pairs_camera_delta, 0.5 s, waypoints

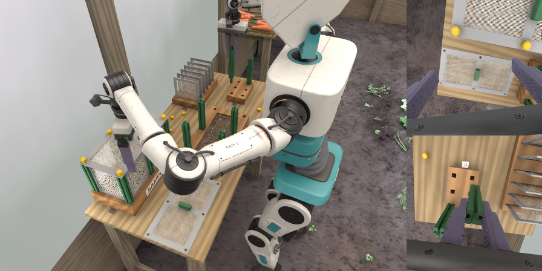R 138 -388 1487, 5 71 70, -92 -25 31, 24. L -211 52 984, 4 71 70, 7 -70 71, 128. Base. Camera 1025, -4 -71 -70

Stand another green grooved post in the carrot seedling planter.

R: position x=-88 y=+126 z=-103 rotation rx=-0.3 ry=-0.2 rz=+0.3 grip=-24 | L: position x=+0 y=+0 z=+0 | base forward=+0 left=+0 turn_left=+0.0
